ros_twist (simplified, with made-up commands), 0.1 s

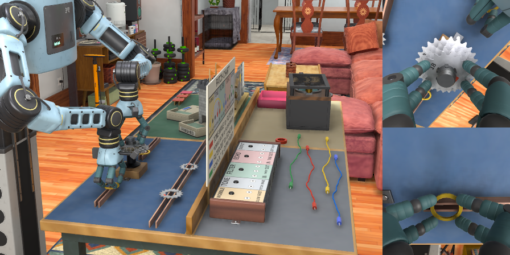R 318 -147 833, 0 0 -100, 0 -100 0, 24, tips 18 -20 110, 19 20 110, -19 20 110, -19 -20 110. L 328 8 936, 0 0 -100, -85 -53 0, 48, tips 19 32 131, 19 -32 132, -19 -32 131, -19 33 131. Base. Camera 899 -1581 1482, -22 93 -29, 97 23 -1

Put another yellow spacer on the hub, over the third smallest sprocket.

right_twist: {linear: {x: -0.005, y: 0.003, z: 0.055}, angular: {x: 0.00, y: 0.00, z: 0.00}}
right_gripper: {position: 0.009}
right_thumb: {thumb_x: 0.000, thumb_y: 0.030, thumb_z: -0.019}
right_index: {index_x: 0.000, index_y: -0.041, index_z: -0.026}
right_middle: {middle_x: 0.000, middle_y: -0.039, middle_z: -0.028}
right_ring: {ring_x: 0.000, ring_y: 0.032, ring_z: -0.026}
left_twist: {linear: {x: 0.000, y: 0.000, z: 0.000}, angular: {x: 0.00, y: 0.00, z: 0.00}}
left_gripper: {position: 0.033}
left_thumb: {thumb_x: 0.000, thumb_y: 0.000, thumb_z: 0.000}
left_index: {index_x: 0.000, index_y: 0.000, index_z: 0.000}
left_middle: {middle_x: 0.000, middle_y: 0.000, middle_z: 0.000}
left_ring: {ring_x: 0.000, ring_y: 0.000, ring_z: 0.000}
cmd_vel: {linear: {x: 0.000, y: 0.000}, angular: {z: 0.00}}
